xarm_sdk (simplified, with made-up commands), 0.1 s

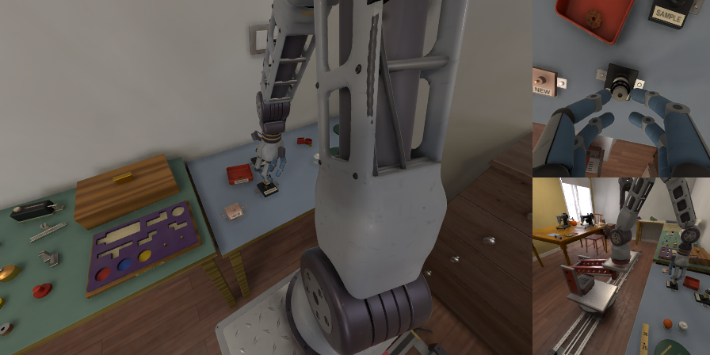R 709 -108 92, 0 0 -100, 26 -97 0, 25, tips 18 -20 147, 18 21 147, -18 18 146, -18 -18 146. Base. Head -31 45. Camera 306 149 549, 61 -36 -71, -51 -86 0
arm.set_servo_cartesian([708.7, -108.1, 91.7, -179.9, -0.1, 14.8])
arm.set_gripper_position(169)
arm.move_thumb(18.1, -20.3, 146.7)
arm.move_index(18.4, 20.7, 146.8)
arm.move_middle(-18.4, 18.2, 146.1)
arm.move_ring(-18.4, -18.1, 146.2)
base.move(0.0, 0.0, 0.0)
head.move(-30.6, 45.0)

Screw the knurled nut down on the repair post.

arm.set_servo_cartesian([712.7, -115.2, 91.7, -180.1, 0.3, 40.8])
arm.set_gripper_position(170)
arm.move_thumb(18.1, -20.0, 146.7)
arm.move_index(18.4, 20.9, 146.8)
arm.move_middle(-18.4, 19.5, 147.1)
arm.move_ring(-18.4, -20.1, 146.2)
base.move(0.1, 0.1, 0.0)
head.move(-30.7, 44.9)
